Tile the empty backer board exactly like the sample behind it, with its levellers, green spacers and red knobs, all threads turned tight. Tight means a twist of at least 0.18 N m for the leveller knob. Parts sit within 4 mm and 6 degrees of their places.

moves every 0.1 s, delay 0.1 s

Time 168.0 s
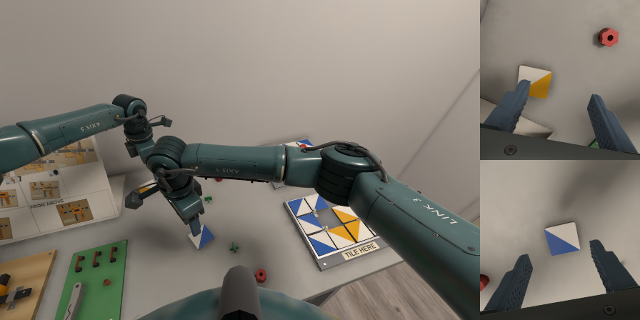C542 R470618318500600500434500576066e544561307 L432617364500600500559500419066e402551297 E500542

hold
R507514506 L481506504
R513529511 L464514507
R510539509 L468531506500499500500
R505542505 L481545504
R502537502 L491544502
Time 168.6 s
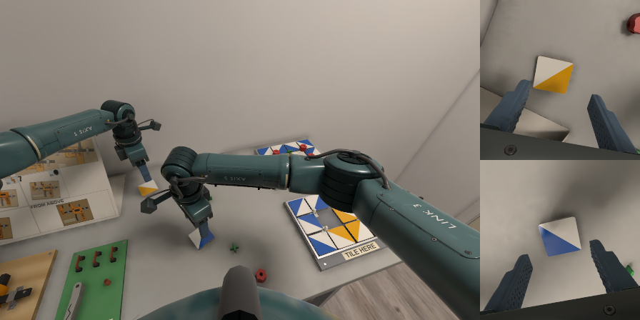C542 R473629321500600500434500576066e546566306 L421625366500600500559499420066e401554296 E500542

R501528501 L498534500
R500517500 L500521499
R500509500 L500511500
L500504500
L501501500
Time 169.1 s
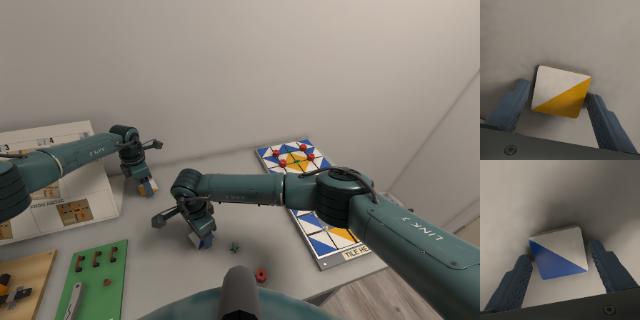C542 R474642322500600500434500575066e545572303 L419641367500600500560500420066e406562297 E500542

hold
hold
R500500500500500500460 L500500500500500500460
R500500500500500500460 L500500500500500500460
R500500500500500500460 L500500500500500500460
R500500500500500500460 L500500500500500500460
